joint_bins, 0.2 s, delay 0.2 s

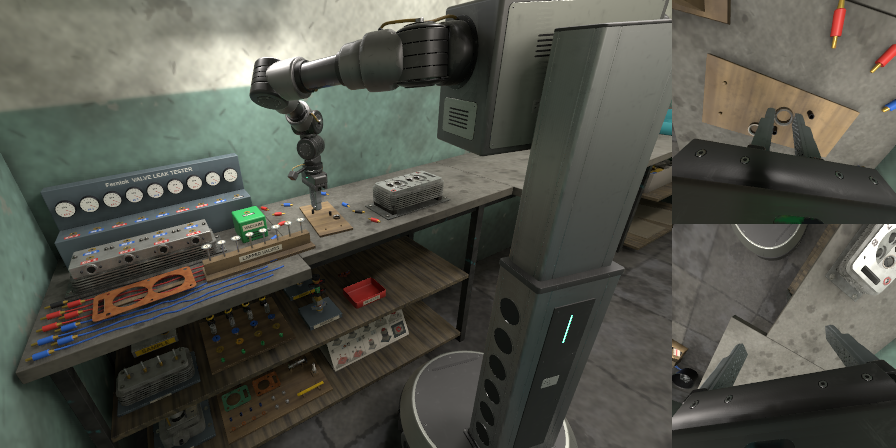R joints 123 35 -127 123 -62 14 -158, 450 -260 1103, 0 0 -100, 48 88 0, 110. L joints 84 50 -119 90 -56 -4 54, 492 424 863, 1 0 -100, 97 25 1, 26. Torso joints 839. Base. Camera -598 596 1341, 87 -19 -45, -24 -97 -6

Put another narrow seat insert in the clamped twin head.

129 128 128 128 128 129 128 255 133 113 134 136 117 134 151 45 127 128 128 128
